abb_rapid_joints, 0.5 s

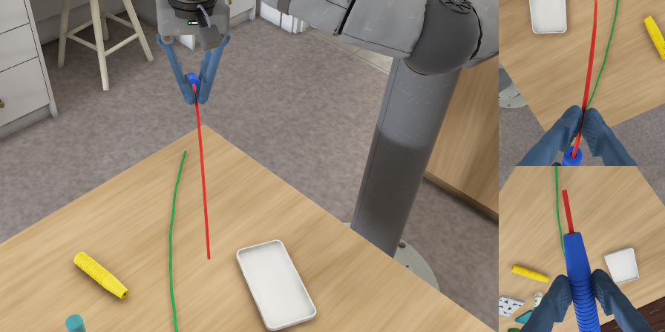R joints 68 42 -56 110 -130 102 147, 543 -106 251, 22 43 -88, -89 46 0, 23. L joints 97 8 -81 66 -133 127 77, 599 1 303, 0 0 -100, 89 -45 0, 1. Camera 963 625 853, -43 -57 -70, -82 58 4
T_ROB_R: MoveAbsJ [67.9,42.2,-55.6,110.3,-130.1,101.6,147.1], vmax, fine, tool0;
T_ROB_R: g_MoveTo 23.0;
T_ROB_L: MoveAbsJ [96.6,8.2,-81.0,66.4,-133.2,127.3,76.8], vmax, fine, tool0;
T_ROB_L: g_MoveTo 1.3;

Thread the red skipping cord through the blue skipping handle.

T_ROB_R: MoveAbsJ [83.3,34.5,-66.8,100.9,-132.0,117.4,142.5], vmax, fine, tool0;
T_ROB_R: g_MoveTo 13.9;
T_ROB_L: MoveAbsJ [96.5,6.1,-80.5,66.7,-133.2,127.3,79.2], vmax, fine, tool0;
T_ROB_L: g_MoveTo 0.0;
